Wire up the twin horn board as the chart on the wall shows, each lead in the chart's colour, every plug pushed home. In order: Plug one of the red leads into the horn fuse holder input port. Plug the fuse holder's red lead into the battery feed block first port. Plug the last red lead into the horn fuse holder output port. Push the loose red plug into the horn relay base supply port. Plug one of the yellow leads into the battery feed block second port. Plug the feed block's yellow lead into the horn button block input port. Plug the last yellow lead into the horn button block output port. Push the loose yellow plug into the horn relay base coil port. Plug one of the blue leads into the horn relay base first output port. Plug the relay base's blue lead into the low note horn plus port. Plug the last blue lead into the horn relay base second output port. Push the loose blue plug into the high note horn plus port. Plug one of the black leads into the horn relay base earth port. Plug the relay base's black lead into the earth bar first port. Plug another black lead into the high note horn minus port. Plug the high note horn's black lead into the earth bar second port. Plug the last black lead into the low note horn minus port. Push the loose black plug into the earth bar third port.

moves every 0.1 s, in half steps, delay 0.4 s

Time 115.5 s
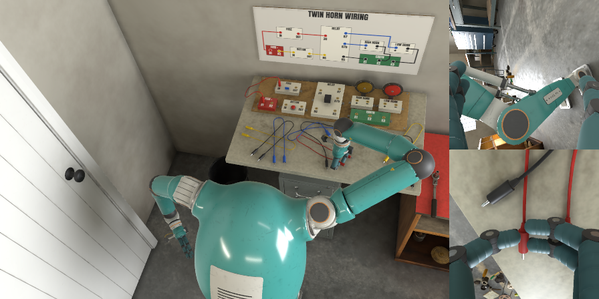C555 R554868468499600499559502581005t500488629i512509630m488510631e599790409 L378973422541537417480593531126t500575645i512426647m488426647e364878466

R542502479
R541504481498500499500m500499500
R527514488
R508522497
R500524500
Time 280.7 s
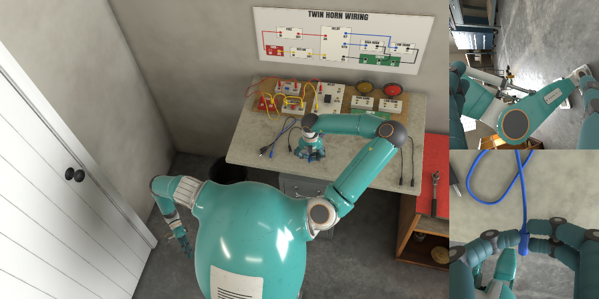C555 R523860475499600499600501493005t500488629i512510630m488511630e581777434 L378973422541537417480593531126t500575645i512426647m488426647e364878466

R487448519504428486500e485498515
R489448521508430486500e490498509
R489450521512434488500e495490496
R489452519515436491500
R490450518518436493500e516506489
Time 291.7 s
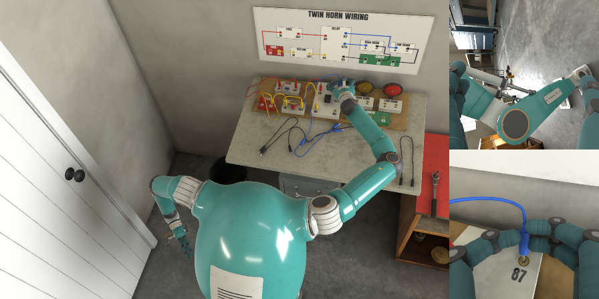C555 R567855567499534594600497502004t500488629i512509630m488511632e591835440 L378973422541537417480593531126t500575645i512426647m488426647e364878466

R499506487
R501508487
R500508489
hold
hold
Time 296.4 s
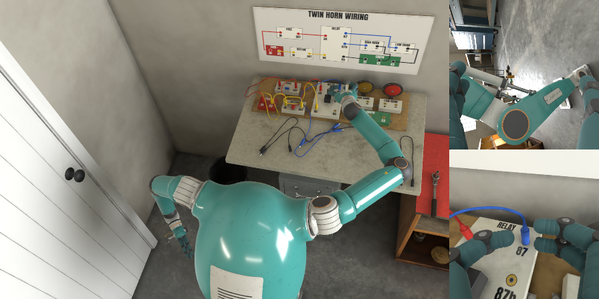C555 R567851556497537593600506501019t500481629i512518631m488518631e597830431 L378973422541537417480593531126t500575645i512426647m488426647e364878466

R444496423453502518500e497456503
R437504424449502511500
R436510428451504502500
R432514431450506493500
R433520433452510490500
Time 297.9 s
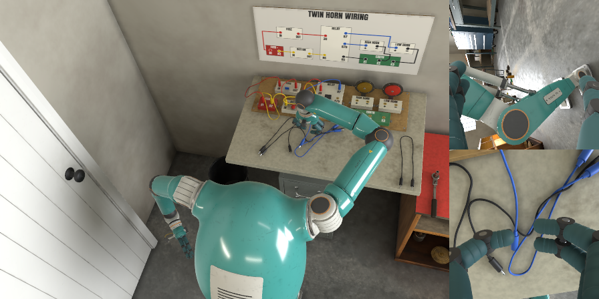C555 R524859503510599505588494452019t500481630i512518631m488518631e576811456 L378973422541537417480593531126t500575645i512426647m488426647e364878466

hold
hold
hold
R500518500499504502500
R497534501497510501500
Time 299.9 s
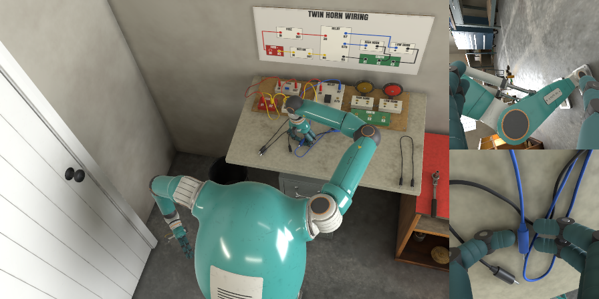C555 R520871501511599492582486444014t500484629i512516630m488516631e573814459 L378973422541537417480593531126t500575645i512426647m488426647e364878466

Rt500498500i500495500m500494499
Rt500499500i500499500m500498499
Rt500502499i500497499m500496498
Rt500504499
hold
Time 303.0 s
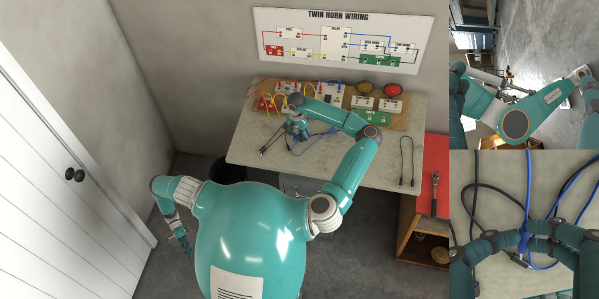C555 R514861505498600501582502443005t500487629i512510630m488510631e573810458 L378973422541537417480593531126t500575645i512426647m488426647e364878466

R514376502528464491500i500495497e505424465
R520382504531456485500e504426462
R529388508531452479500e505440463
R536398512529452473500
R545410517527452468500e509460465
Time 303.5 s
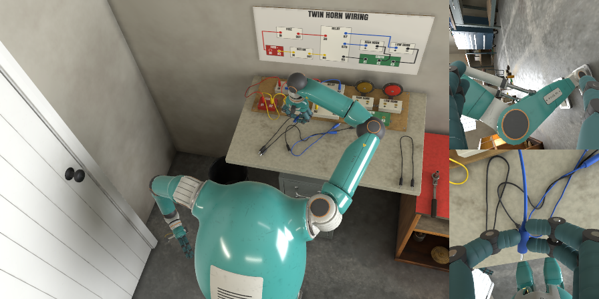C555 R515829505499599515590507457005t500488629i512509631m488510631e573793452 L378973422541537417480593531126t500575645i512426647m488426647e364878466

R550418520527456464500e511458459
R564424524525460458500e515470461
R577430529525464454500e521484463
R591442538524470451500
R602450541521478452500
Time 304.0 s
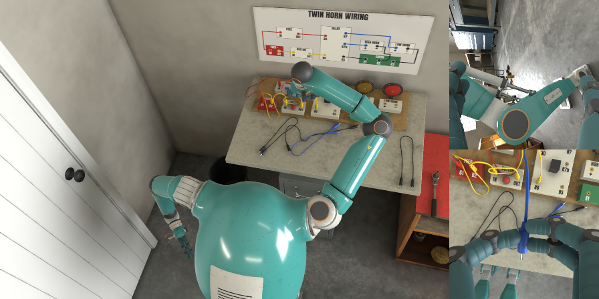C555 R525801509509590543600490500005t500488629i512509631m488510631e575779442 L378973422541537417480593531126t500575645i512426647m488426647e364878466

R610462544519486456500
R611472545520494461500
R611484546522500466500
R611492546521502472500
R611502545520502474500
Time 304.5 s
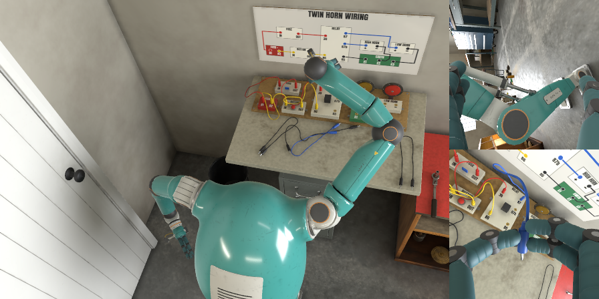C555 R549784518528571565584449519005t500488629i512509631m488510631e581778434 L378973422541537417480593531126t500575645i512426647m488426647e364878466

R616510544520500474500
R614522544518498473500
R613532541517494472500
R608546539515488472500
R599558533513484471500
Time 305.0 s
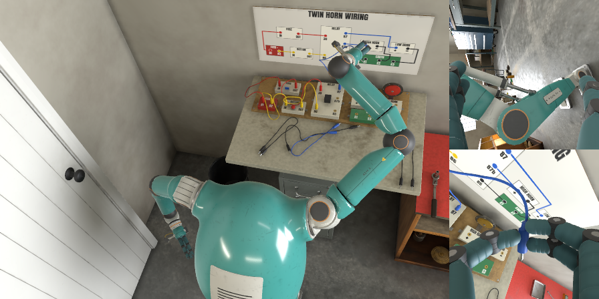C555 R579781531545547576566425508005t500488629i512509631m488510631e590786428 L378973422541537417480593531126t500575645i512426647m488426647e364878466

R589580526510476472500
R573598517508470473500
R549616502505462474500
R523622493503458479500
R503624484502458490500
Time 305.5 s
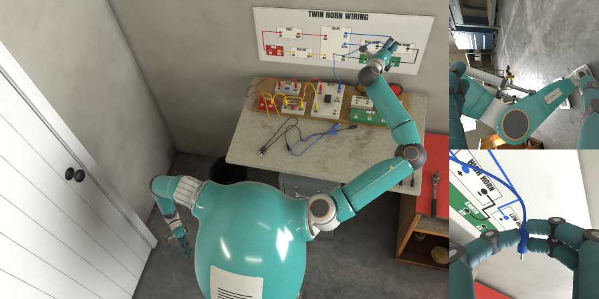C555 R608792542546524585544410501005t500488629i512509631m488510631e599798420 L378973422541537417480593531126t500575645i512426647m488426647e364878466

R489618480501460507500
R484598482503470534500
R487578485502480555500
R487562490499488567500
R488550493496492573500
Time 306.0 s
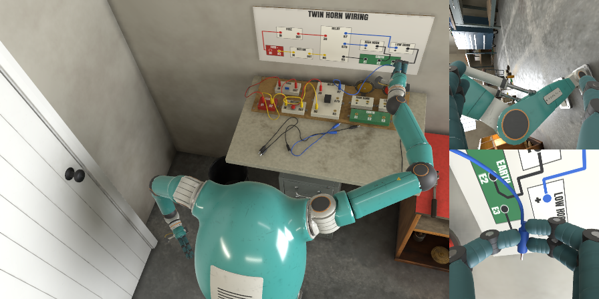C555 R616823541518514597526404509005t500488629i512509631m488510631e605811409 L378973422541537417480593531126t500575645i512426647m488426647e364878466

R488544493494494574500
R490542493492498573500e495482515 Le500500500
R491538496491504570500e496490514
R495532498492510564500
R494528499493510551500
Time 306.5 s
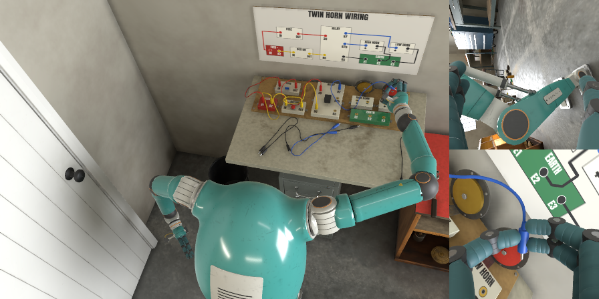C555 R612841538494517598571432516005t500488629i512509631m488510631e606816408 L378973422541537417480593531126t500575645i512426647m488426647e364878466

R496520500495508537500
R497512501497504521500
hold
hold
R500500500500500500500
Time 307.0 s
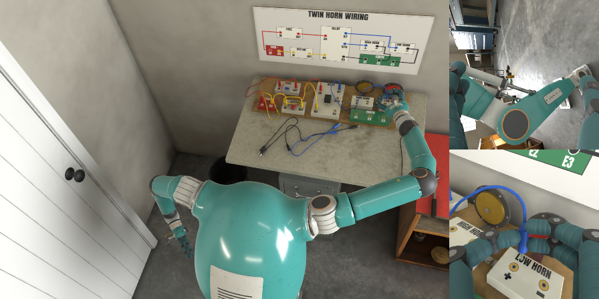C555 R610850537488518598597482515005t500488629i512509631m488510631e605816410 L378973422541537417480593531126t500575645i512426647m488426647e364878466

hold
R503508499498502504500
R503516497497502507500t500505498i500496498m500495498
R502516501t500504498
R500512504499500502500i500497498
R499512506
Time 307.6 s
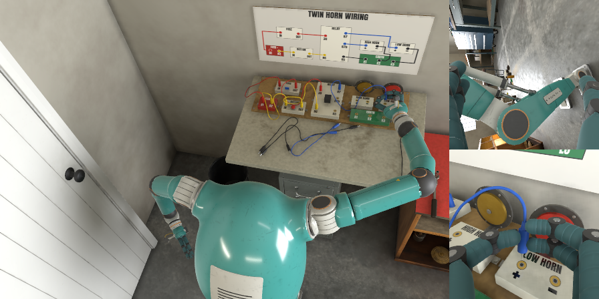C555 R610851537489519598599490513005t500488629i512509631m488510631e605816410 L378973422541537417480593531126t500575645i512426647m488426647e364878466

R500512504m500496498
R501508498
R501506494
R502506490
R502506490
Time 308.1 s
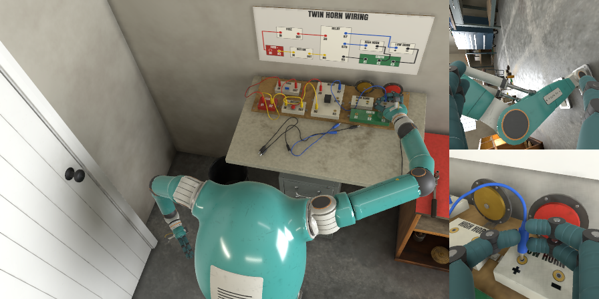C555 R611855538488519597599492513005t500488630i512509631m488510631e605818412 L378973422541537417480593531126t500575645i512426647m488426647e364878466

R502508490
R502508490
hold
R502508495
hold
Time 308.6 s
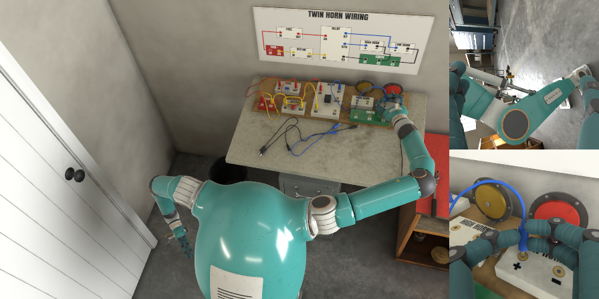C555 R610855537488519598599492513005t500487630i512509630m488510632e605818410 L378973422541537417480593531126t500575645i512426647m488426647e364878466

hold
R502508496498500504500t500506496m500494496
R502510495498500505500t500510493i500493497m500490494
R504514495t500515489i500489495m500486491
R503518497t500516488
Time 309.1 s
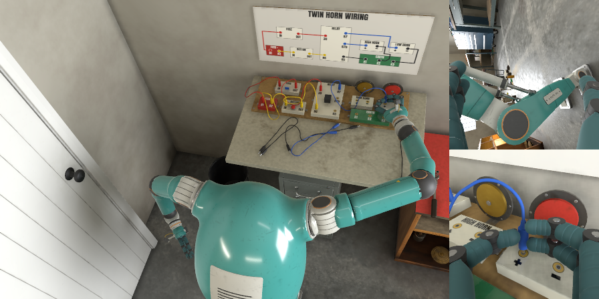C555 R610855536488519598599492513005t500487630i512509630m488510632e605818409 L378973422541537417480593531126t500575645i512426647m488426647e364878466

R503524497t500517488m500485490
R502528496i500489494
R501530498496502500500
R503536499
R503540497492500499500
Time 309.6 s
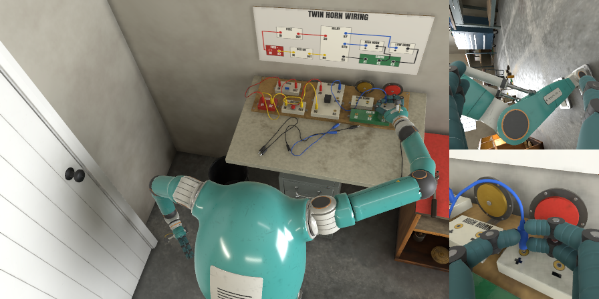C555 R611856535488518598599495514005t500487630i512509630m488510632e605818410 L378973422541537417480593531126t500575645i512426647m488426647e364878466

R503544497
R503544499
R503542499
R503530499496502500500
R503518499
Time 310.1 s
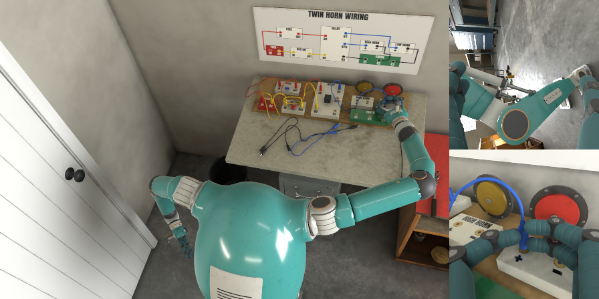C555 R611856535488518598599494513004t500488630i512509630m488510632e605818410 L378973421541537417480593531126t500575645i512426647m488426647e364878466

R503514499497500501500
hold
hold
R502506501t500515489m500486492
R502500501t500512492i500492496m500489494
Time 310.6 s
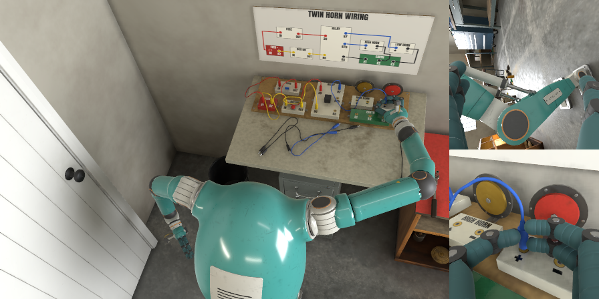C555 R611856535488518598599495513004t500487630i512509630m488510632e605818409 L378973421541537417480593531126t500575645i512426647m488426647e364878466

R500498500t500510493i500493497m500491495
R500498500t500509494i500495498m500492495
R502498501499500502500t500507495i500496498m500493496
R503498499i500496499
R501498498498500504500t500506496i500497499m500494497
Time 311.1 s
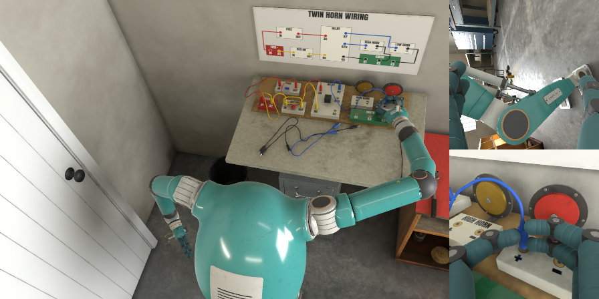C555 R611856535488519597599495513004t500487631i512508630m488509632e605818409 L378973422541537417480593531126t500575645i512426647m488426647e364878466

R501498498500500504500m500495497
Rt500505497
hold
hold
R501506498498500499500t500508495i500495497m500492495
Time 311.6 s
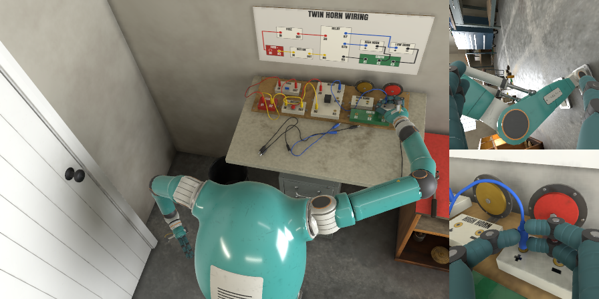C555 R611856535487519597599498513005t500487630i512509630m488510632e605817409 L378973422541537417480593531126t500575645i512426647m488426647e364878466

R501512498499500497500t500513491i500491494m500488492
R501518498t500516488i500488492m500485490
R501522498496500498500i500488493
R503526499t500517488
R503532499
R503536499494502499500
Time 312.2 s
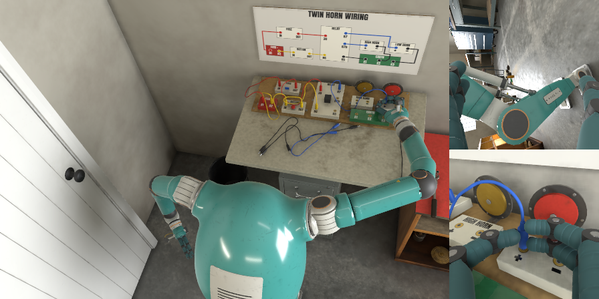C555 R611856535487519597599497513004t500487630i512508630m488509632e605818409 L378973422541537417480593531126t500575645i512426647m488426647e364878466

R503540499
R503540499
R503538499
R501518498496500500500
R500506500498500499500
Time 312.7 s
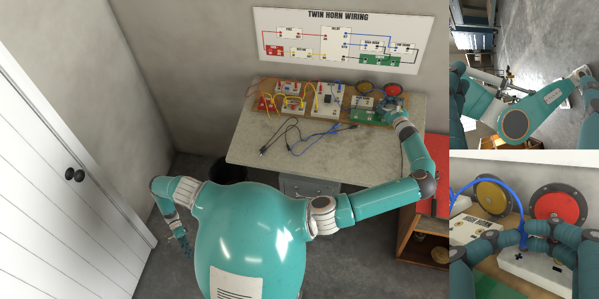C555 R611856535488519597599497513004t500487630i512508630m488509632e605818410 L378973421541537417480593531126t500575645i512426647m488426647e364878466

R500504500
R500502500500500500500
hold
hold
Rt500509494i500494497m500492496
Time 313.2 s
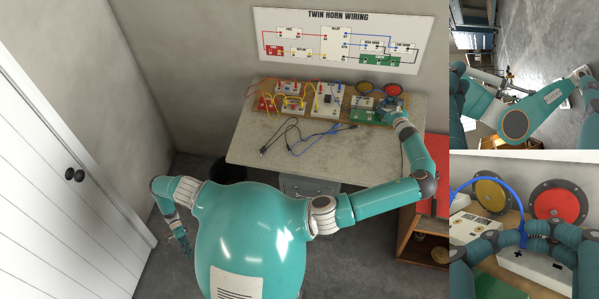C555 R611857535488520597599497513004t500487631i512508630m488509632e605818409 L378973422541537417480593531126t500575645i512426647m488426647e364878466

Rt500499500i500499500m500499500
Rt500498500i500501500m500502500
Rt500497500i500503500m500503500
Rt500496500i500505500m500505500
Rt500494500i500509501m500508500
R502502501t500496499i500509501m500506499
Rt500498499i500508501
Rt500500499i500502500
hold
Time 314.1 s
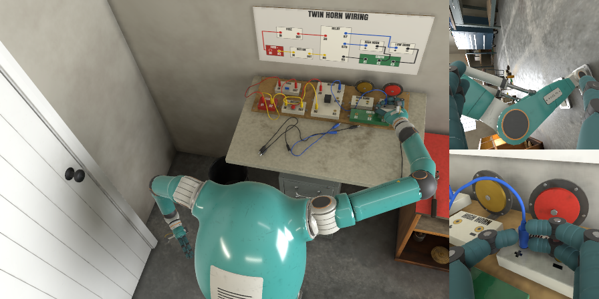C555 R611857535488520597599497513011t500484631i512511629m488513632e605818409 L378973422541537417480593531126t500575645i512426647m488426647e364878466

hold
Ri500499500
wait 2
R501496498
R501488494
R502478486
R503468477
